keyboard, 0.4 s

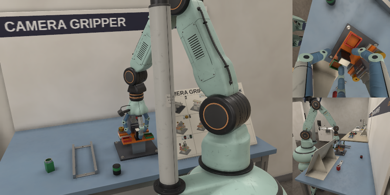R -53 461 976, -1 100 0, -29 0 96, 60, tips 0 -38 146, 34 19 147, -33 19 146. Base. Camera 574, -1 30 95, 100 4 0

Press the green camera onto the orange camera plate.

> r6
